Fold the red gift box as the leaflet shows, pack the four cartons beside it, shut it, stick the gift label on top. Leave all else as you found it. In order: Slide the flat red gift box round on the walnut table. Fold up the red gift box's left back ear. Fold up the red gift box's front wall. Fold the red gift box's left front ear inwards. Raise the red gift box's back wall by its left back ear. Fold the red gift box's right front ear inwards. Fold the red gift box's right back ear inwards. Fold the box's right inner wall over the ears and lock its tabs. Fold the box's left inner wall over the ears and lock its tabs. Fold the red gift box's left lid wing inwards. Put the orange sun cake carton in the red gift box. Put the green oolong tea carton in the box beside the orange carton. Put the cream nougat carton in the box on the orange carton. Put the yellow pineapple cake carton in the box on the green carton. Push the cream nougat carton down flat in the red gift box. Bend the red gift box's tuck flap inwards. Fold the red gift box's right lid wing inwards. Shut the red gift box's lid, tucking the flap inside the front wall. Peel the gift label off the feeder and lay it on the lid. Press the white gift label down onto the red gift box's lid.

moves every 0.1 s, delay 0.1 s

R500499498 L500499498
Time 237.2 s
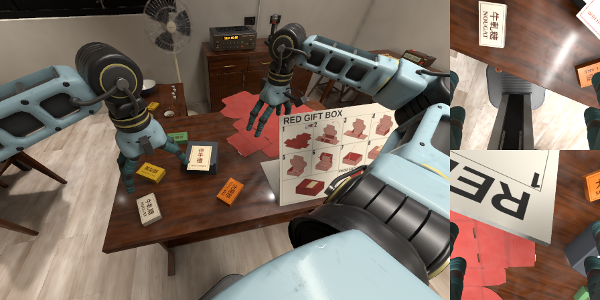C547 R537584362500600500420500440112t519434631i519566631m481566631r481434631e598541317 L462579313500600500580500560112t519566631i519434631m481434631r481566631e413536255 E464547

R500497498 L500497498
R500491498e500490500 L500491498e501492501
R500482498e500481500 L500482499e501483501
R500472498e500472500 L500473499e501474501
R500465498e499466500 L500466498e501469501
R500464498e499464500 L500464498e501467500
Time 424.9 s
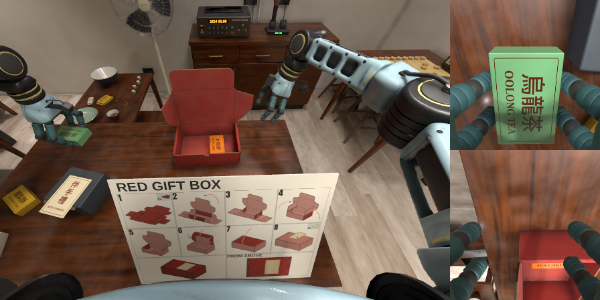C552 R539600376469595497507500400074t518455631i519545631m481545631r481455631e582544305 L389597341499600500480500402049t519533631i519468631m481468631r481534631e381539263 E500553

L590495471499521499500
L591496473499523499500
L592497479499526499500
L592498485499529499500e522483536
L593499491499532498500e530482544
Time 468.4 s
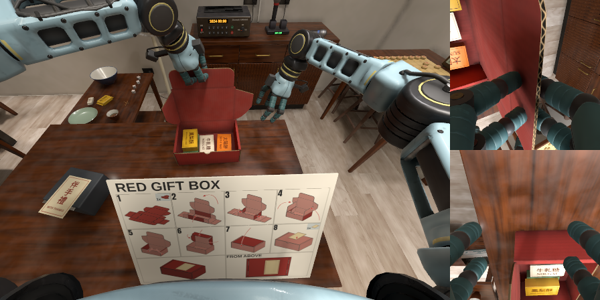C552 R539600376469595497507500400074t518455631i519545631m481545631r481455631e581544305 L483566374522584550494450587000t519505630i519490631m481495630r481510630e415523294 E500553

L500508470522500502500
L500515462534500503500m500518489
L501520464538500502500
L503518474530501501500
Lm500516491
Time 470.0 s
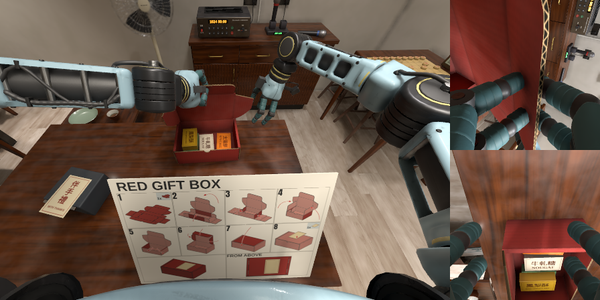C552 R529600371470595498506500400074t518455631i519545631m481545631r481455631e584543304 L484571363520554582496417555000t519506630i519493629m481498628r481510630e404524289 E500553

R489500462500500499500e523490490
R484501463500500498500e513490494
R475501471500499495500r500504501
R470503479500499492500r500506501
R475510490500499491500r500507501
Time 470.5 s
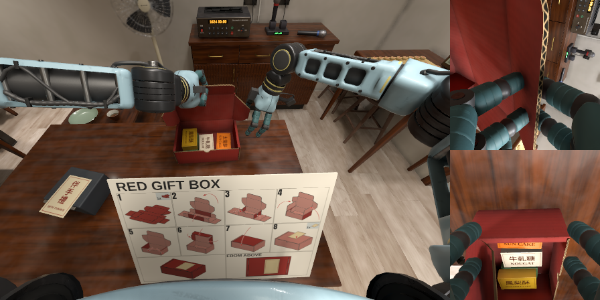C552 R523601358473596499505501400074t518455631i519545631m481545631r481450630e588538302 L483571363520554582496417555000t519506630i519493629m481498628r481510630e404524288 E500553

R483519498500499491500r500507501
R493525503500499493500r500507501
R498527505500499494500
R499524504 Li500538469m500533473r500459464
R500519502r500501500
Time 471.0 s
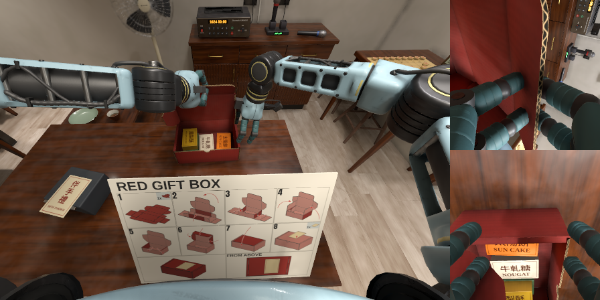C552 R518608357483599499506500400074t518455631i519545631m481545631r481458632e580541305 L484571363520554582496417555000t519506630i519493629m481498628r481510630e404524289 E500553

R500515501r500499500
R501511500
R501508500r500497499
hold
Rr500496499
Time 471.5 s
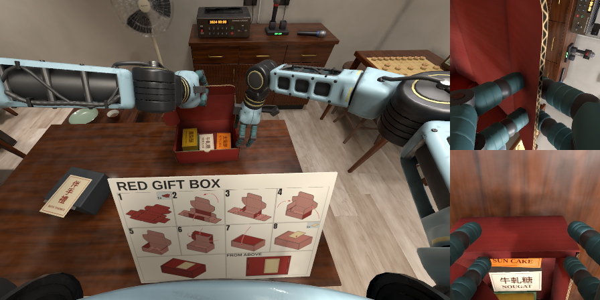C552 R518612358484599499506500400074t518455631i519545631m481545631r481459631e580543306 L484571363520554582496417555000t519506630i519493629m481497628r481510630e404524289 E500553

Rr500495500
Rr500494500
Rm500501501r500494501
Rr500493501 Le504492499
Rr500492501 Le511478496
Rm500501501 Le518464492
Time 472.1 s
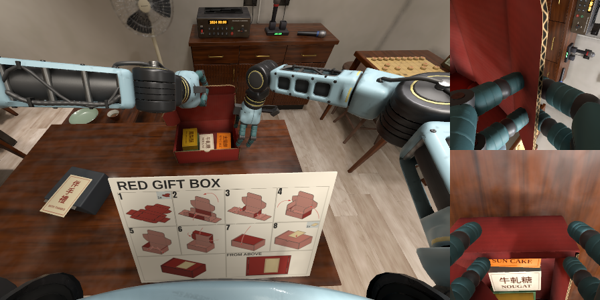C552 R518612358483599499506500400074t518455631i519545631m481544631r481458631e580543306 L484571363520554582496417555000t519506630i519493629m481497628r481510630e405522289 E500553

Rr500491500 Li500538470m500533474r500459463e525456489
Rm500502501r500491500 L501503502e531453486
Rr500490500 Le537453484
Rm500502502 Le533462486
Rr500490499
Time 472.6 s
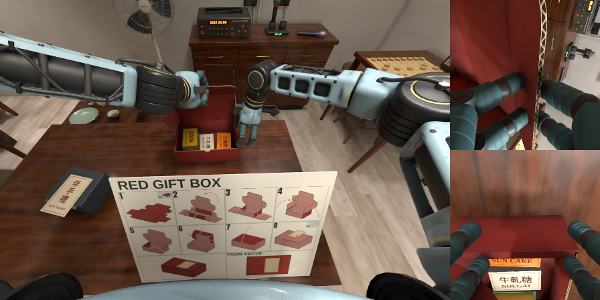C552 R518612359483599499506500400074t518455631i519545631m481544631r481457631e580543307 L484571363520554582496417555000t519505630i519493629m481497628r481510629e416505284 E500553

Rm500503501r500490499
hold
Rr500496500
Rr500497500
Rr500498500
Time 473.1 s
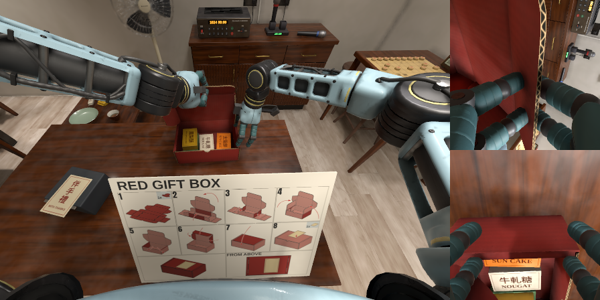C552 R518612358483599498506499400074t518455631i519545631m481545631r481451631e579543306 L484571363520554582496417556000t519505630i519493629m481497629r481510629e419502282 E500553

L500507501504500501500t500473481i500533477m500528481r500462470
R500508500r500499500 L500513501515500502500t500476484i500529482m500523486r500466475e489528520
Rr500500501 L500520500526499502500t500478486i500526485m500520489r500469478e483550533
Rr500501500 L500525502534499501500t500481489i500527483m500524484r500474484e482570541
Rm500504500r500502500e499498500 L500527505538499500500t500482490i500525484m500523485r500476486e487582542
Rr500503500 L501527507539500500500t500482491i500523486m500522486r500478488e494589537
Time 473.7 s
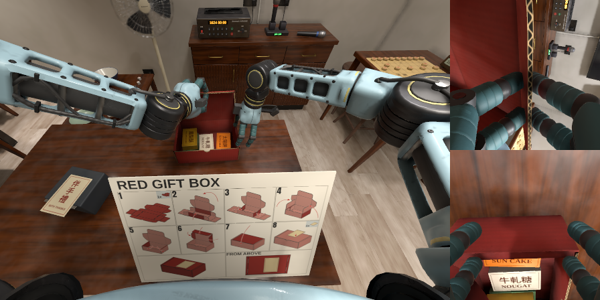C552 R517612359483599498506499400074t518455631i519545631m481545631r481451631e579543307 L483575363519531593500405532000t519507630i519494630m481496630r481508629e413519293 E500553

Rr500503500 L500528508540500500500t500482491i500521487m500521487r500479489e499590529
R501508499r500503500 L500530510539500500500t500482491i500520488r500480490e508587522
Rm500502501r500503500e499501500 L500528509533500500500m500521487r500481490e510573514
Rr500504500 L500521506521500500500t500483491i500519488r500483490e508548507
Rr500505501 Li500518489r500484491
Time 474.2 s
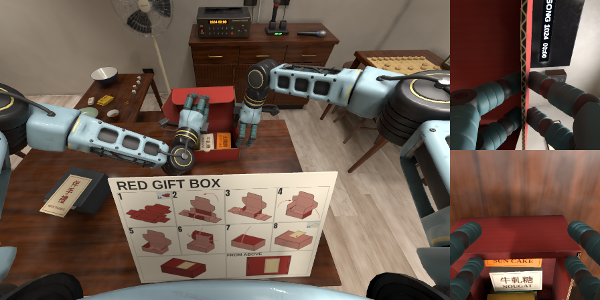C552 R517612358483599498506499400074t518455631i519545631m481546631r481452631e579542306 L483583367519482596501402481000t519508631i519494630m481493630r481507629e414548301 E500553

Rm500501501
Rr500506501 Li500517490m500522487r500485492
hold
Rr500507501
Rr500508501 L501504501e508494504
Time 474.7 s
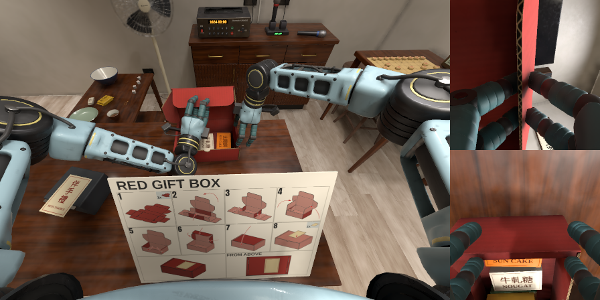C552 R517612359483599498506499400074t518455631i519545631m481546631r481452631e579542306 L483584367519476595502403475000t519508631i519495630m481493630r481506629e415550301 E500553

Le515485506
Rr500509501 Le521478508
Rm500500502
Rr500509501
hold
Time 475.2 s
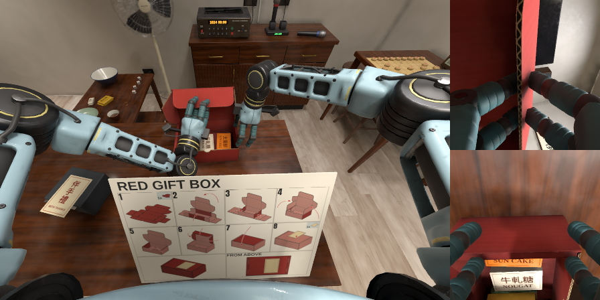C552 R517612359483599499506500400074t518455631i519545631m481546631r481453631e579542306 L483585367519475595502403475000t519508631i519495630m481493630r481506629e420545303 E500553

Rr500509500
hold
hold
L500494497485500499500t500489496i500510495m500514493r500491496e480490491
Rm500499500r500506501 L500482492470499498500t500498499i500502499m500503499r500498499e461481480
Rm500499500 L501470486457500497500t500502500i500498500m500498500r500502500
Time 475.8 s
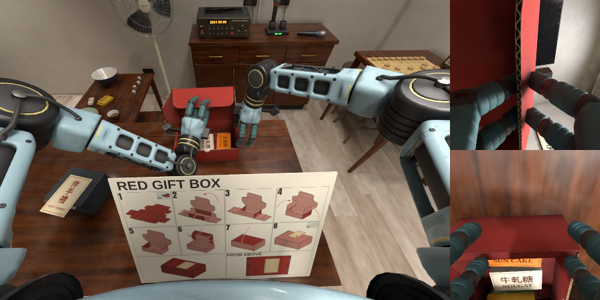C552 R517612358483599498506499400074t518455631i519545631m481546632r481457631e579542306 L483584366518482597502402481000t519508631i519494630m481493631r481507629e416542301 E500553

Rr500505501 L501463481452501496500t500504500i500497500m500496500r500504500
Rr500504501 L503462474456502496500t500508500i500491500m500491500r500508500
L502464469463502496500t500520500i500476500m500479500r500524501
Rm500498501 L494469469471500494500t500529500i500467500m500469500r500533501
Rr500503501 L480474473475496491500t500536500i500461500m500462500r500540501
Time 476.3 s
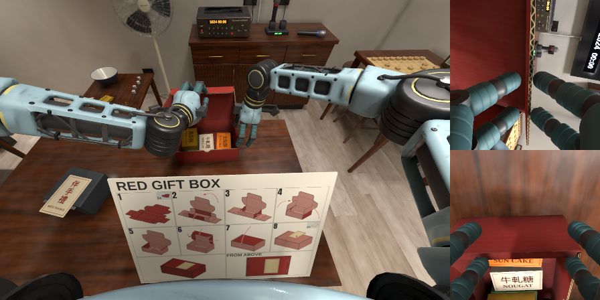C552 R517612358483599499506500400074t518455631i519545631m481546631r481457631e579542306 L483572358518536591497407537026t519522631i519480631m481480631r481521630e403525288 E500553

L458482484475492484500t500538500i500460501m500459500r500539501
L438489495473487479500t500526500i500471500
Rm500498501r500502501 L425494504471484475500t500515499r500516499
L420498509470483473500
L422505514470482474500
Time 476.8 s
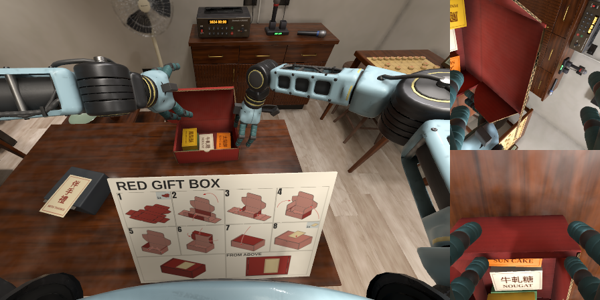C552 R517612358483599499506500400074t518455631i519545631m481546631r481457631e579542306 L464567353519562576469430564112t519565631i519436632m481435632r481565632e386529270 E500553

Rm500497501r500501501 L425514519469482476500e484517478
L430524524468483479500i500499500e495510495
L436530527469484481500e503505509
Rr500501500 L444531527472486483500e508502518
L453529524475488486500e511502523
